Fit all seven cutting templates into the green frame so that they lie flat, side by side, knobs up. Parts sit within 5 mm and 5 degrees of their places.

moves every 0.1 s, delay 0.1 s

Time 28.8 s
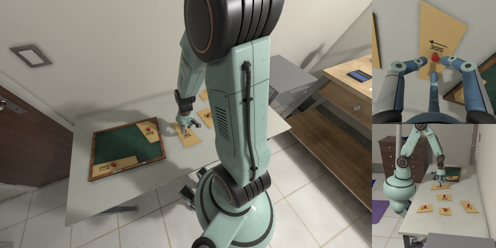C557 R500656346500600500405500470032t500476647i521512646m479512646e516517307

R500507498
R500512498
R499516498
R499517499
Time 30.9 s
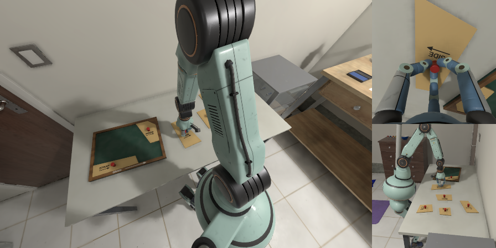C557 R500666345500600500405500470010t500488646i513507647m488507647e512522315

Rt500519488i475486482m523487483
R500497500t500518490
R500491500
R499486499
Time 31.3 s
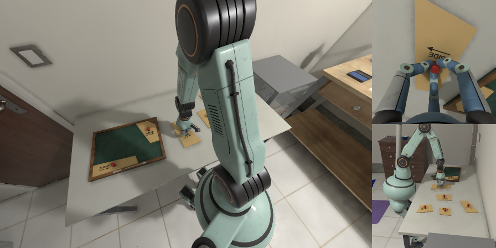C557 R500664345500600500405500470009t500489646i513507646m489506646e513521313

R496482499
R485479497500501500500t500519488i474486481m524486482
R469475494500502500500t500522487i471484478m527485479
R456477491500502500500t500524485i468483475m530483476
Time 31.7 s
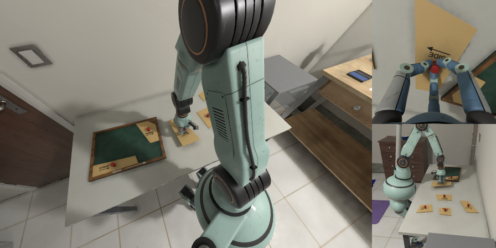C557 R493655344500600500404500471009t500489646i513507646m489506646e514517305

R450484489500502500500t500525484i467482473m531483474
R447492488500503500500
R445497488499503500500
R443499488499503501500
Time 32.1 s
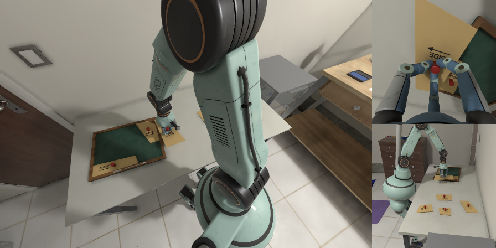C557 R470650339501600500403501475008t500490646i512507646m489507646e507518302

R445500489
R445500488500502501500
R445500488500503501500
R445500488500503501500
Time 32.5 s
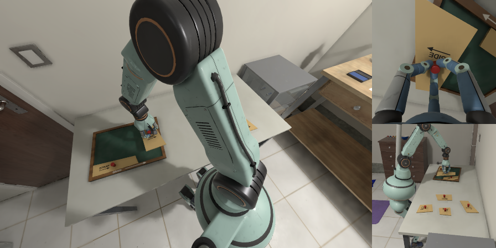C557 R446650334501600501402501479008t500490646i512507646m489507646e495524302

R445501489499503501500
R445500489499503501500
R445500488500502501500
R446501488500502501500
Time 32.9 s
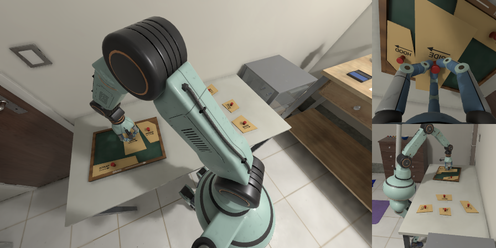C557 R421650329501600500402501483008t500490646i512507646m489507646e483533301

R446502488500503501500
R448505489500503501500
R452509490500502501500
R459513492500502501500
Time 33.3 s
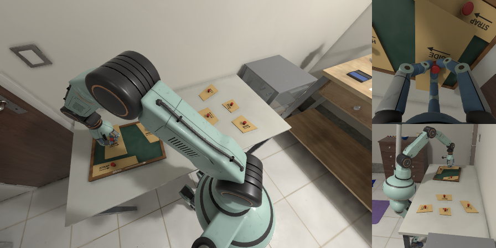C557 R399653324501600500401501487008t500490646i512507646m489507646e469546300

R469516494
R481515496
R491511498
R497506500
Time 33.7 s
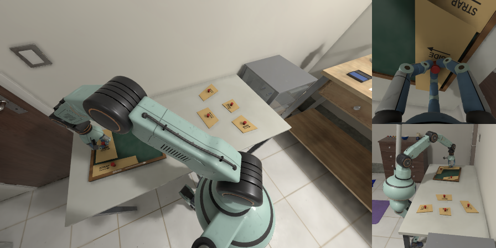C557 R389659322500600500401500488008t500490646i512507646m489507646e463556299

hold
R500500500
hold
hold
R502503501
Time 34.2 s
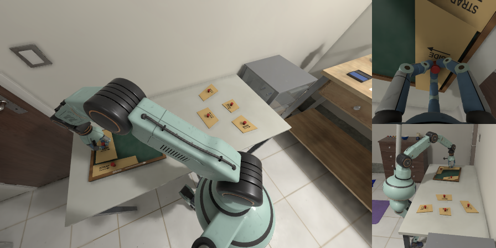C557 R389660322500600500401500488008t500490646i512507646m489507646e462556299

R503507502
R502507501
R501506500
R500506500
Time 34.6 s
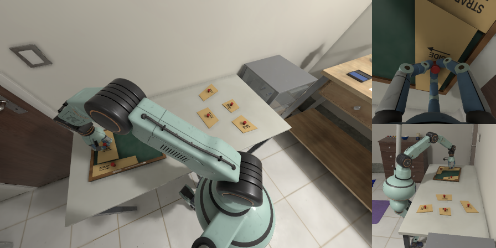C557 R390663323500600500401500488008t500490646i512507646m489507646e462557300

R499505500
R495504498t501524485i466483473
R490502496
R488500496
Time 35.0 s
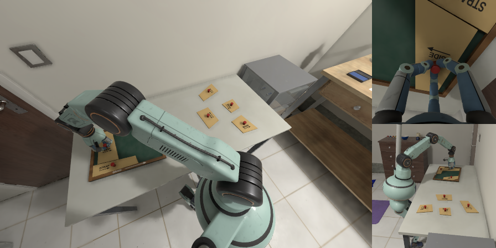C557 R388664322500600500401500488008t500490646i512507646m489507646e461560299

R489500496t501523485m532483473
R492500497
R495500499
hold
